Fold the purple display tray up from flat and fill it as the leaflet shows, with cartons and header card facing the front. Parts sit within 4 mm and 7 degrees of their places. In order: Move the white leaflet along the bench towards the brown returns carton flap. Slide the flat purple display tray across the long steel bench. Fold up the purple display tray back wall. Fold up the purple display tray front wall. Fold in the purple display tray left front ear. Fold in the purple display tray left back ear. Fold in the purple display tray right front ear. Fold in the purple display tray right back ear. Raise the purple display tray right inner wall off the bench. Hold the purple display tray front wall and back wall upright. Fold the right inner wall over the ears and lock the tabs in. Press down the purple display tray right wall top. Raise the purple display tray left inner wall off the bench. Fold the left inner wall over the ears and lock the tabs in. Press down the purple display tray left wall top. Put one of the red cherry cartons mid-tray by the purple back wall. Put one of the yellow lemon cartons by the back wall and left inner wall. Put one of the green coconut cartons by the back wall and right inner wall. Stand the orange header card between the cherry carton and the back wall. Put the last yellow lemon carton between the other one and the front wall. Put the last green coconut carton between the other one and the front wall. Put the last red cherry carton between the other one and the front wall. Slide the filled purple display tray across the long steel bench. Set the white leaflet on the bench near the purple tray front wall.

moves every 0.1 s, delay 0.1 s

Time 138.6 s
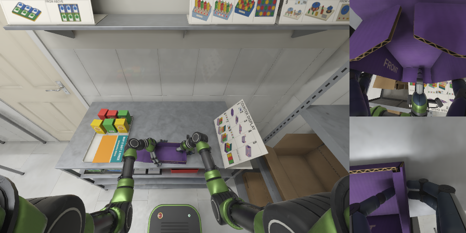C551 R522726348502600503600498497020t500469630i512506631m488506631e553659261 L480716343569570481526500596126t500594633i512413638m488423644e445660252 E500550

Rt500520489i500490493m500490493
Rt500518491 Li500502501
Ri500490495m500490495 Lt500499500m500499499
Rt500510496i500490496m500490496
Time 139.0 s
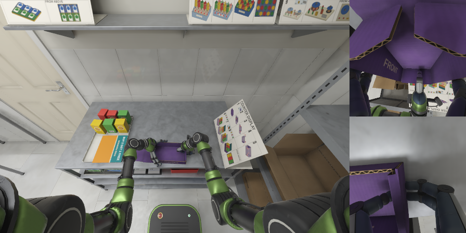C551 R522726348501600503600499497005t500481625i512503627m488502627e553659261 L480716343569570481526500596126t500594633i512412638m488422644e445660252 E500550

hold
Rt500511496i500490495m500490495 Lt500500501
R501498499t500513495i500489494m500489494
hold
Lt500498501
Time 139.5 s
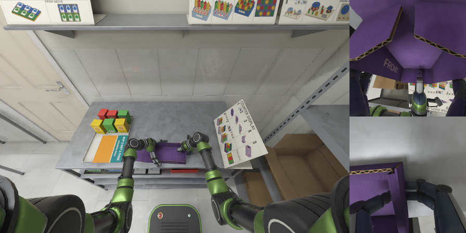C551 R522726348501600503600499497004t500480627i512501629m488501629e553659261 L479716343569570481526500596126t500596632i512413638m488421644e445660252 E500550

Rt500514493i500488492m500489492 Lt500495503i500502501m500503501
Lt500494504i500503502m500504502
Lt500495503
R499500499t500512494i500490494m500490493 Lt500498502i500502501m500500501
R494502499500500497500t500510496i500492495m500491494 Lt500499500i500501500m500499499
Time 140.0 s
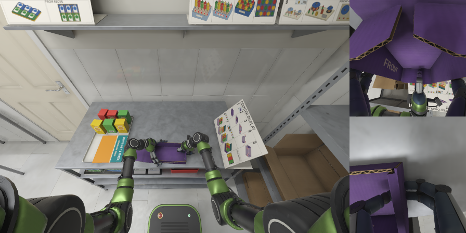C551 R522726348501600503600499497004t500480628i512501629m488501629e553659261 L480716343569570481526500597126t500593634i512413639m488424645e445660252 E500550

R490504499500500493500t500508497i500493496m500492495 Lm500498499
R489506499500500490500t500506498i500493495m500494496 Lt500499500
R492508499499500489500i500494496m500495497 Lm500498499
R496508499499500491500t500504499m500494496 Lt500500501
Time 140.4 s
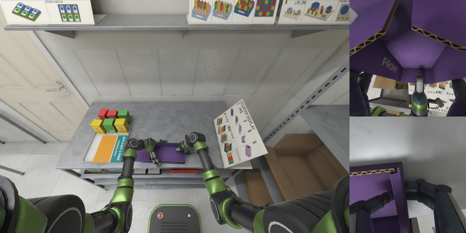C550 R520726348508600504600492496004t500480627i512501629m488501629e552659262 L479716343569570481526500597126t500594633i512412638m488423644e445660252 E500550

Rt500503500m500494497 Lt500501500
Rt500504499i500495499m500495499
Lt500499501
Ri500496499m500496499 Lt500495503i500503502m500502501
